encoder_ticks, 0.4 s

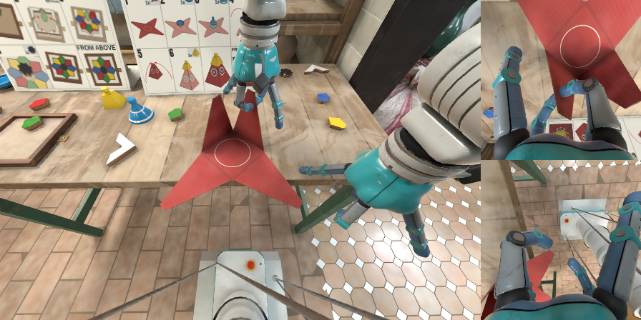R joints 41 46 -77 130 50 -90 -43, 242 -185 891, -3 -3 -100, -68 73 -1, 36, tips 0 -25 111, 96 0 109, 0 25 111, -92 0 112. L joints 76 8 -82 65 -102 77 -152, 452 -27 931, 1 1 -100, -72 70 0, 0, tips 0 5 111, 75 0 122, 0 -5 110, -85 0 118. Torso joints 577. Base. Head 0 55. Camera 148 0 1160, 57 0 -82, 0 -100 0
2517,2576,1168,3528,2615,1028,1560,36,0,-25,111,96,0,109,0,25,111,-92,0,112,2913,2143,1111,2785,884,2924,315,0,0,5,111,75,0,122,0,-5,110,-85,0,118,577,0,0,2048,2047,2673

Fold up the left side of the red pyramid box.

2517,2576,1168,3528,2614,1028,1560,36,0,-25,111,96,0,109,0,25,111,-96,0,108,2908,2143,1119,2787,877,2930,315,4,0,10,111,75,0,122,0,-9,111,-85,0,117,577,0,0,2048,2046,2673
